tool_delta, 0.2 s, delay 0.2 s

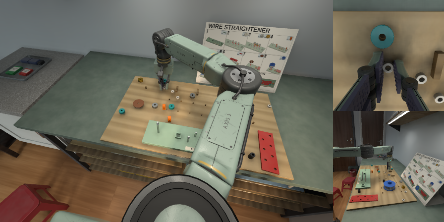R -12 524 602, 0 100 0, 98 0 -21, 14. Base. Camera 1315, 0 77 63, 100 0 0

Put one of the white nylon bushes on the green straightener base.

R499500490500500500496 B500500500
